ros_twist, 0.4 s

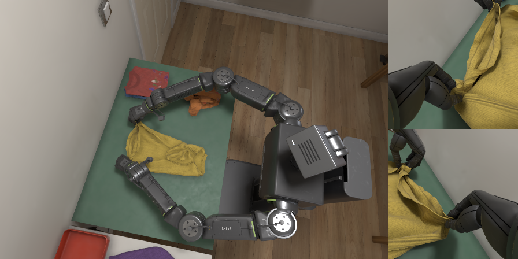R 725 -123 66, 21 13 -97, 82 51 25, 0, tips 13 33 105, 18 44 106, 4 42 105, -11 38 103, -23 40 92. L 718 71 25, 13 -6 -99, -91 39 -14, 2, tips 12 -25 104, 18 -40 105, 4 -40 105, -10 -38 103, -23 -40 92. Base. Camera 423 269 1155, 1 -36 -93, -98 -20 7

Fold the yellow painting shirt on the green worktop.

right_twist: {linear: {x: -0.006, y: 0.063, z: 0.009}, angular: {x: 0.03, y: -0.03, z: 0.14}}
right_gripper: {position: 0.000}
right_thumb: {thumb_x: 0.000, thumb_y: 0.000, thumb_z: 0.000}
right_index: {index_x: 0.000, index_y: 0.000, index_z: 0.000}
right_middle: {middle_x: 0.000, middle_y: 0.000, middle_z: 0.000}
right_ring: {ring_x: 0.000, ring_y: 0.000, ring_z: 0.000}
right_little: {little_x: 0.000, little_y: 0.000, little_z: 0.000}
left_twist: {linear: {x: 0.000, y: 0.000, z: 0.000}, angular: {x: 0.00, y: 0.00, z: 0.00}}
left_gripper: {position: 0.000}
left_thumb: {thumb_x: 0.000, thumb_y: 0.000, thumb_z: 0.000}
left_index: {index_x: 0.000, index_y: 0.000, index_z: 0.000}
left_middle: {middle_x: 0.000, middle_y: 0.000, middle_z: 0.000}
left_ring: {ring_x: 0.000, ring_y: 0.000, ring_z: 0.000}
left_little: {little_x: 0.000, little_y: 0.000, little_z: 0.000}
cmd_vel: {linear: {x: 0.000, y: 0.000}, angular: {z: 0.000}}
